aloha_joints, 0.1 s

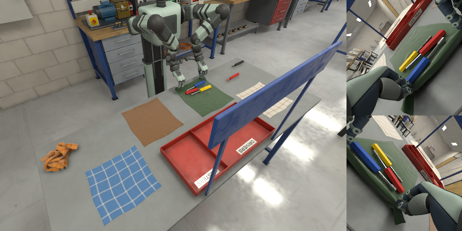R joints 111 7 42 129 59 42 28, 408 -99 39, 0 0 -100, 100 -1 0, 0, tips 12 36 104, 18 42 105, 5 42 106, -11 38 102. L joints 105 13 51 128 66 44 23, 408 88 39, 0 -1 -100, -100 1 0, 0, tips 14 -33 105, 19 -42 105, 7 -41 105, -11 -38 102. Torso joints 783. Base. Camera 1177 -713 770, -57 40 -72, 59 81 -1
[1.831, 0.223, 0.890, 2.236, 1.149, 0.768, 0.399, 0.00, 0.014, -0.033, 0.105, 0.019, -0.042, 0.105, 0.007, -0.041, 0.105, -0.011, -0.038, 0.102, 1.941, 0.117, 0.741, 2.255, 1.024, 0.736, 0.488, 0.00, 0.012, 0.036, 0.104, 0.018, 0.042, 0.105, 0.005, 0.042, 0.106, -0.011, 0.038, 0.102, 0.783, 0.000, 0.000, 0.000]

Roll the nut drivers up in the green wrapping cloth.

[1.854, 0.248, 0.901, 2.224, 1.125, 0.737, 0.349, 0.00, 0.016, -0.063, 0.090, 0.015, -0.023, 0.096, 0.004, -0.033, 0.101, -0.011, -0.039, 0.102, 1.970, 0.146, 0.749, 2.244, 0.999, 0.703, 0.434, 0.00, 0.016, 0.062, 0.090, 0.016, 0.025, 0.097, 0.004, 0.033, 0.101, -0.011, 0.039, 0.102, 0.783, 0.000, 0.000, 0.000]
